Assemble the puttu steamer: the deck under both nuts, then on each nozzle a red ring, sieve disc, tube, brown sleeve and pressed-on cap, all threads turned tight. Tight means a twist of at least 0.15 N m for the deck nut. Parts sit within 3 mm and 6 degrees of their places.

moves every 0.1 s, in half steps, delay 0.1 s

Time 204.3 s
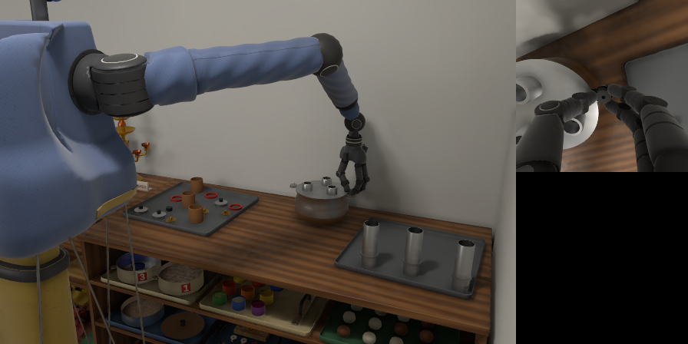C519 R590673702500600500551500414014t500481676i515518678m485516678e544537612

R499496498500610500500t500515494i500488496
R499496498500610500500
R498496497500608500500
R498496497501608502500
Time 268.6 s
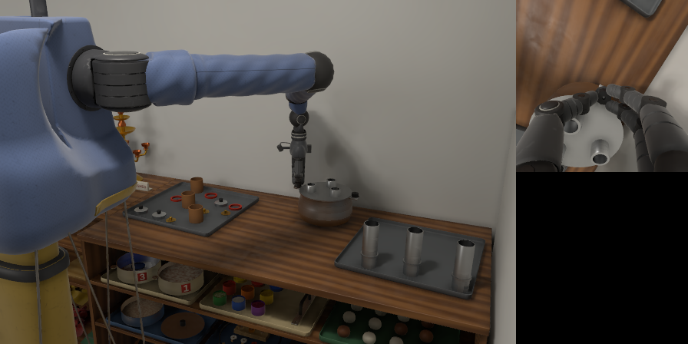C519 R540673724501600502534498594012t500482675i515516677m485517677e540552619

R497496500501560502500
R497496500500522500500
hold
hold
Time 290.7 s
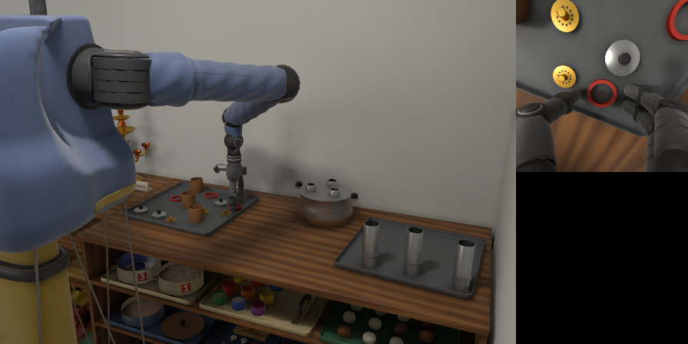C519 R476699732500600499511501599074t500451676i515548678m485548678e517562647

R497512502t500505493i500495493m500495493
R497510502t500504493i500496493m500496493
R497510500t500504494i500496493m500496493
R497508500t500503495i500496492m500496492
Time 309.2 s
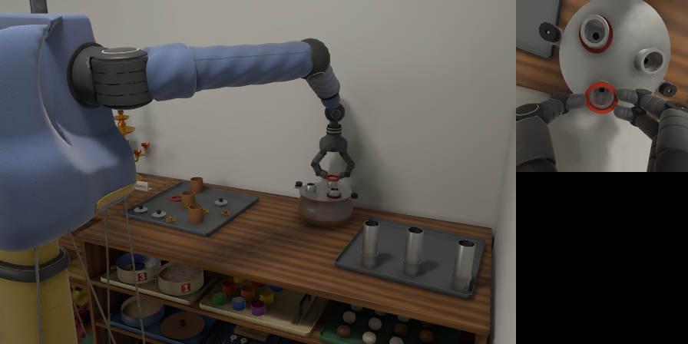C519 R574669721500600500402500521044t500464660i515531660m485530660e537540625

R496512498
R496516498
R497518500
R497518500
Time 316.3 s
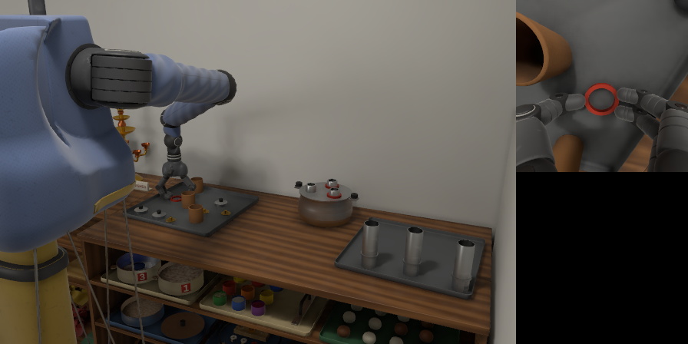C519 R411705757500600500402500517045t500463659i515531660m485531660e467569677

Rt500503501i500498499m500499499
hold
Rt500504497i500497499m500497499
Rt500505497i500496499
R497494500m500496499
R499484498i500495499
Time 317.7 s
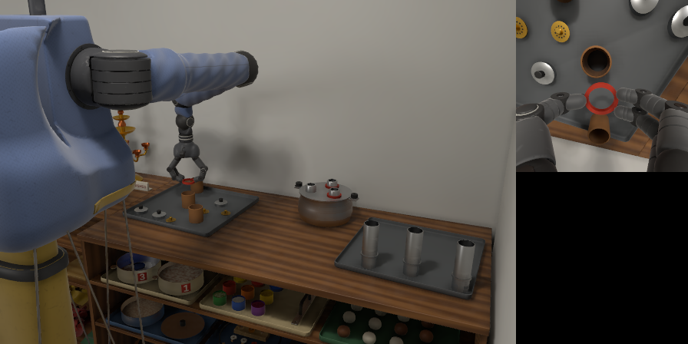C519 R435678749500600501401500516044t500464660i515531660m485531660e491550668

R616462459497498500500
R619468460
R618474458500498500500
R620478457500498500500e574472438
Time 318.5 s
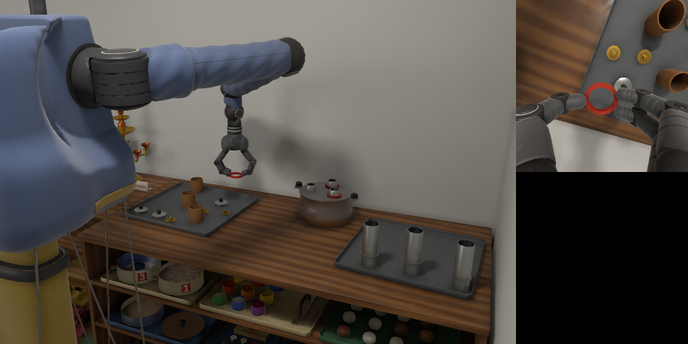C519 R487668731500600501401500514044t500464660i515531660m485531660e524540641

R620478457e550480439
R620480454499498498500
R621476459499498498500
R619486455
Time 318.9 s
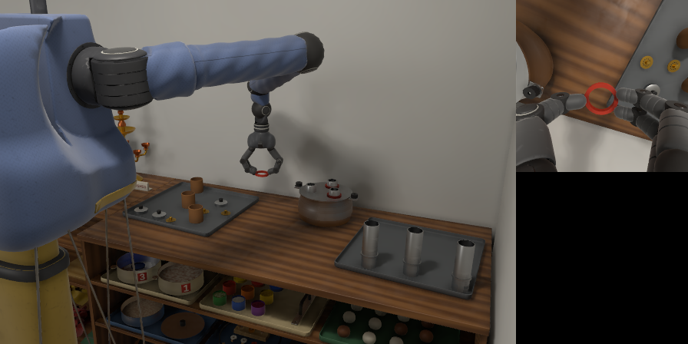C519 R510665723499600500401499512044t500464660i515531660m485531660e535536626

R621478459499498498500e533488446
R620480457e529488449
R614484459e524490455
R605490460
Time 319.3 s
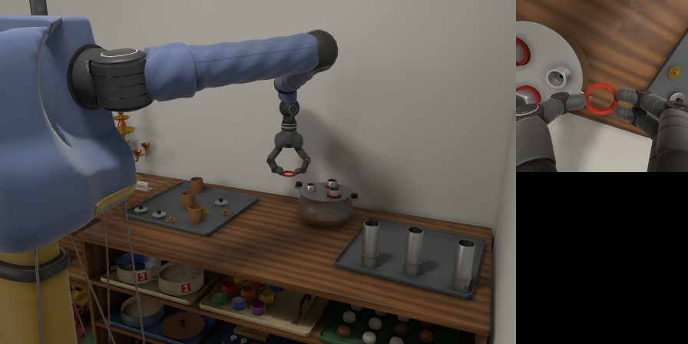C519 R536662715499600500401499511044t500464660i515531660m485531660e543533614

R585502467
R567510476500498497500
R539522486
R515526494
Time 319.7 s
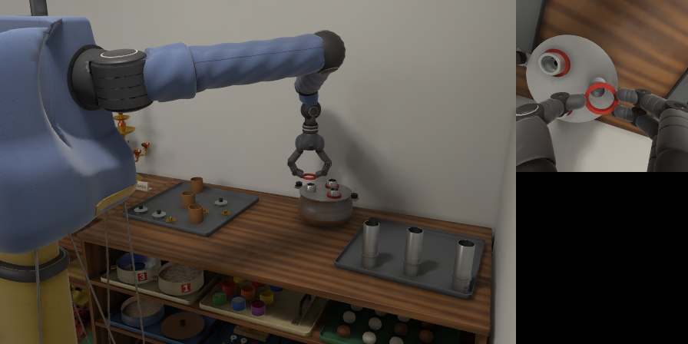C519 R551665710500600500401500510044t500464660i515531660m485531660e545534609

R500516497
hold
hold
hold
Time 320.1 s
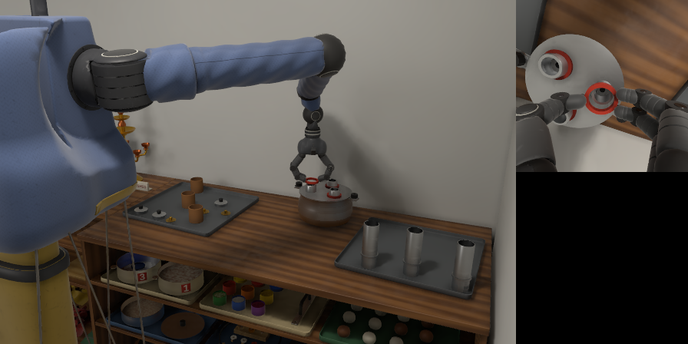C519 R552667709500600500401500510044t500464660i515531660m485531660e545536609

R497496500
hold
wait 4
R494494499
hold
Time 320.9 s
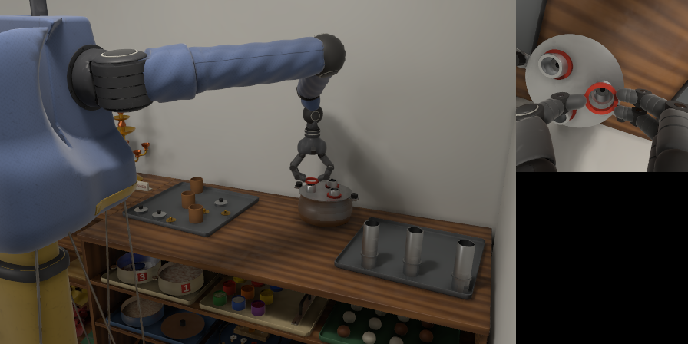C519 R552667709500600500401500510044t500464660i515531660m485531660e545536609

hold
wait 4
R496500498
R496502498
R496506498
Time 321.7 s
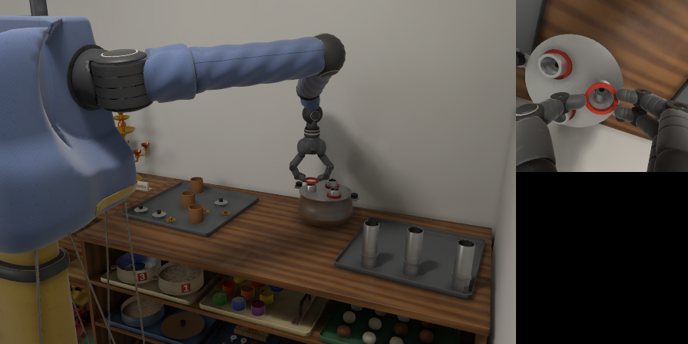C519 R551667709500600500401500510044t500464660i515531660m485531660e545536609

R497506500
R497510500
R497512500
R496520498
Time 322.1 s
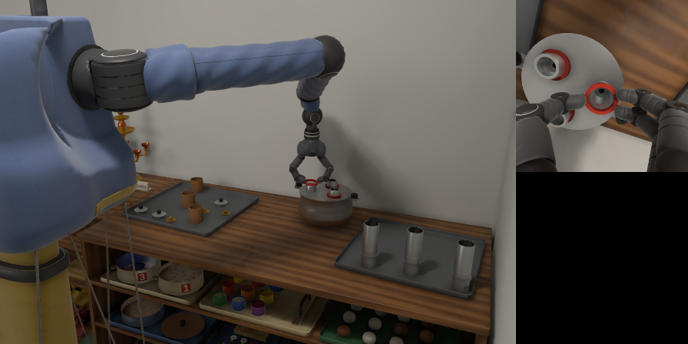C519 R551670709500600500401500510044t500464660i515531660m485531660e545538610

R496522498e495518511
R499522498e497514512
R497516500
R497510500
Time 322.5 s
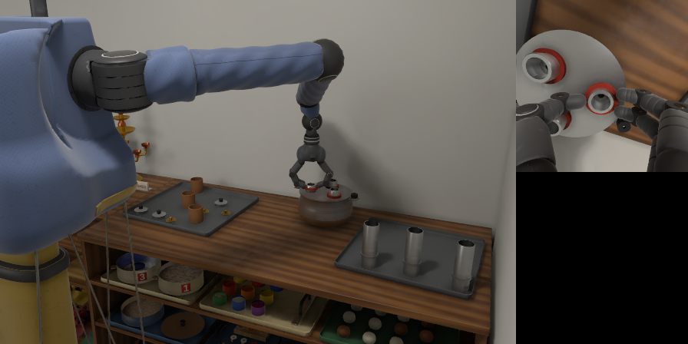C519 R551675709500600500401500510044t500464660i515531660m485531660e545539611

R496508498
R499500498
hold
hold
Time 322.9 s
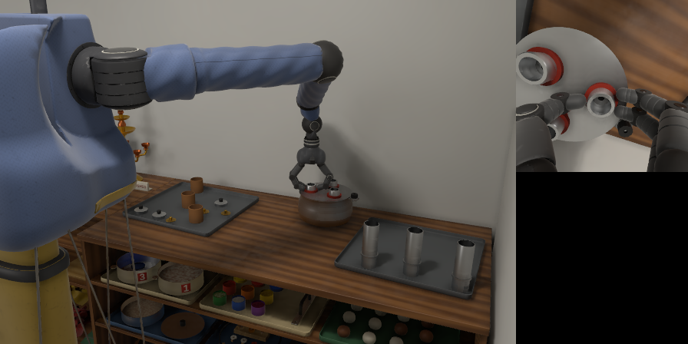C519 R551677709500600500401500510044t500464660i515531660m485531660e544541611

hold
Rt500502499i500497499m500498499
R497494500t500501500i500499500m500499500
R497490500t500499501i500501500m500501500
R497484500
R494468499
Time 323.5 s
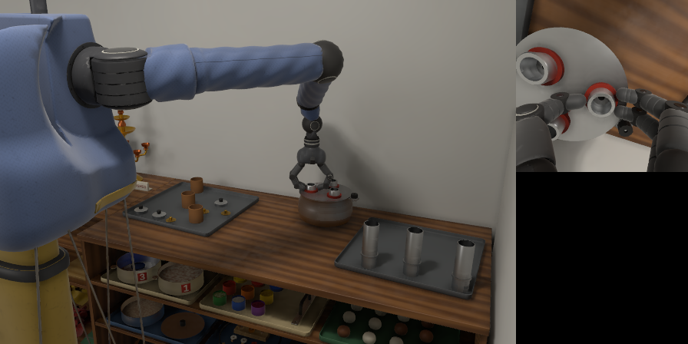C519 R551676709500600500401500510045t500464660i515531660m485531660e545540611

R489454498500498500500t500501499i500503500m500503500
R474452502500494500500t500501498i500503500
R455460503500488500500
R428478506498480501500
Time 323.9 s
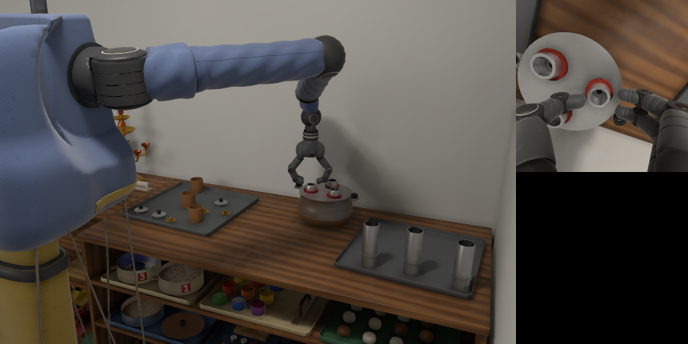C519 R547667710500600501400500506047t500464659i515534660m485534660e545535610

R406498507498470501500e486490525
R388516510500460500500
R378524510500452500500
R377530511500446500500
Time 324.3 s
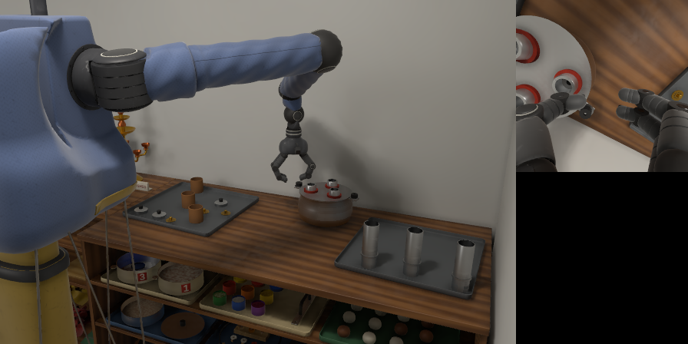C519 R524669712500600501403500478047t500464659i515534660m485534660e542534615

R375532509500446500500e469512555
R375534509500444500500e465508558
R378534510500446500500e460512561
R378538510500448500500e457518563
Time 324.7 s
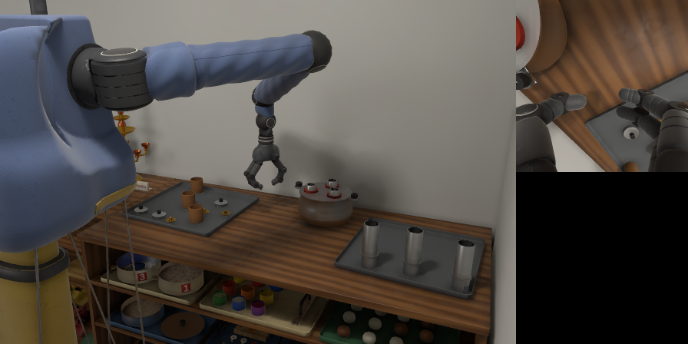C519 R502676713500600500417501444047t500464659i515534660m485534660e534535628

R381540510498452501500
R385548509500456503500
R396556507501464502500
R420554506502476499500
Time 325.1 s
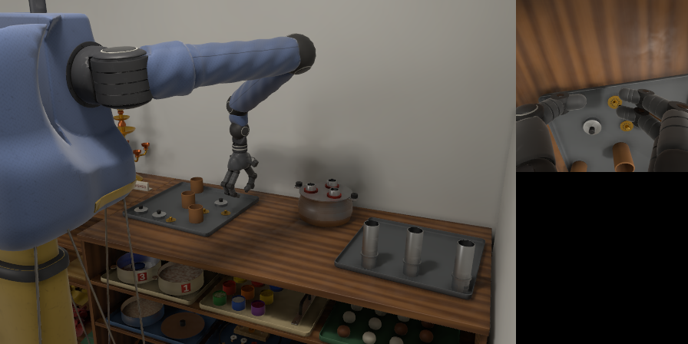C519 R477686715500600500441500420047t500464659i515534660m485534660e525541641

R442554505500484500500e464540539
R468546501501492502500e479534523
R487536499
R496520498
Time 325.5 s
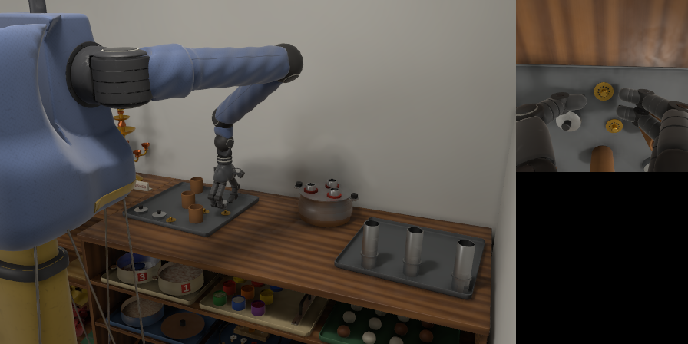C519 R467698716500600500449500414047t500464659i515534660m485534660e519547646

hold
hold
hold
hold
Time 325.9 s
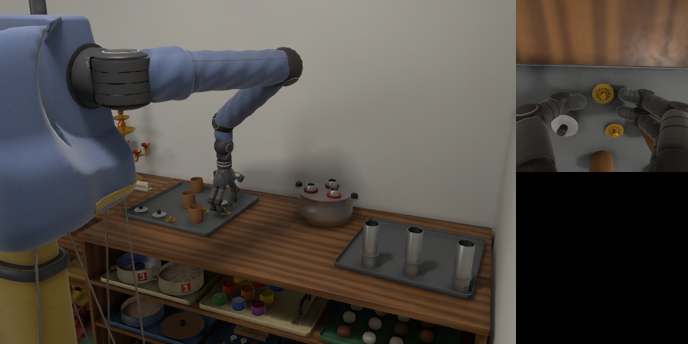C519 R467700716500600500449500414047t500464659i515534660m485534660e519548646

hold
hold
R500498500
hold
R499498498
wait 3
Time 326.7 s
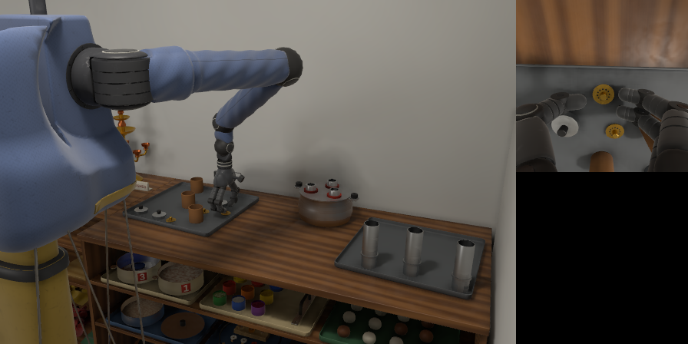C519 R467700716499600500449500414047t500464659i515534660m485534660e519548646

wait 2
R499508498t500504500i500496500m500495500
R498520497
R498522497i500495500m500495500
R497516500t500506500i500495500m500495500
R497508500i500495500m500495500
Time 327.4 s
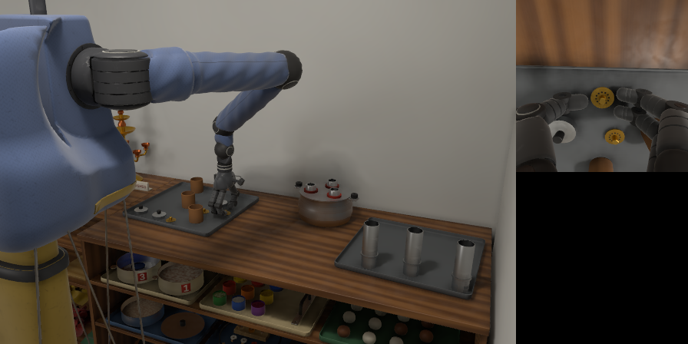C519 R467704716500600500449500414039t500468659i515530660m485529660e519551646

Ri500495500m500495500
Rt500503500i500495500m500495500
Ri500495500m500495500
Rt500503500i500495500m500495500
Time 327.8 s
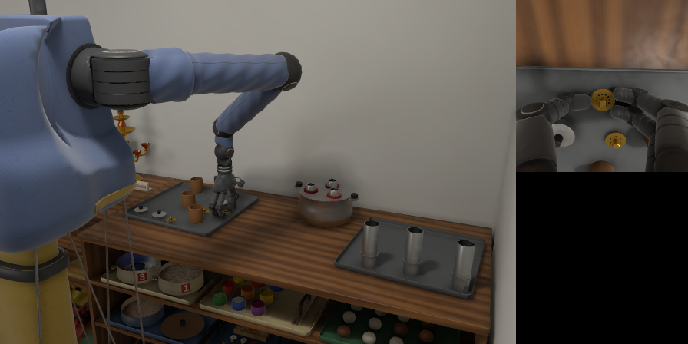C519 R467705716500600500449500414029t500473659i515524660m485524660e519552646

Rt500499499i500499499m500499499
Rt500501498i500499499m500499499
hold
Rt500504499i500498500m500498500
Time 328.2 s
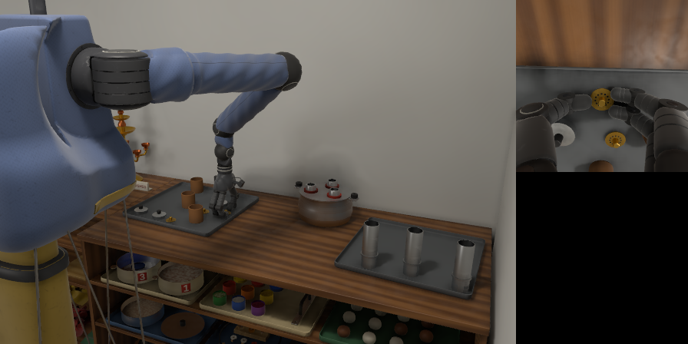C519 R467705716500600500449500414026t500473658i515522659m485522660e519552646

hold
hold
R497494500t500503499m500497499
R499486498
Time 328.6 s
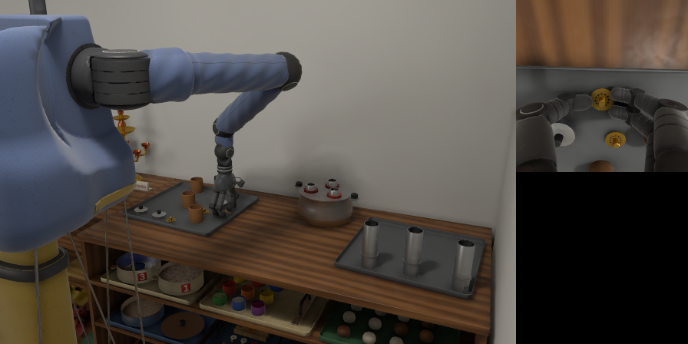C519 R467704716499600500449500414026t500474659i515522660m485522660e519552646

R502470499
R510456500
R536442501500504500500
R562434500499508498500
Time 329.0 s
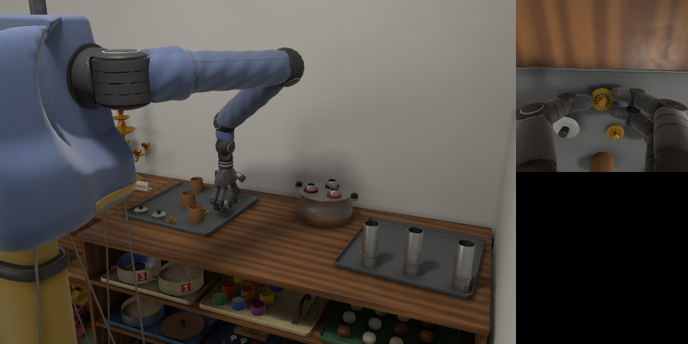C519 R471696716500600501448500414026t500474659i515522660m485522660e522546643

R588432502499512498500e536456461
R604436503500514500500e535458457
R615442505500516500500
R618446503498518501500
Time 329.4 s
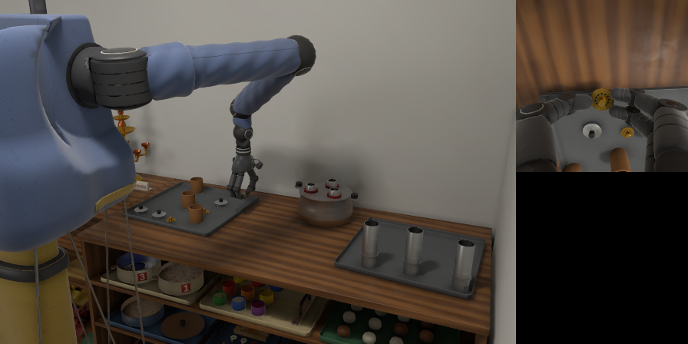C519 R496682717500600500439500421026t500474659i515522660m485522660e530537634

R620450504500520500500
R620454504499522498500
R621454503499522498500e517486473
R622452505499522498500e512482479
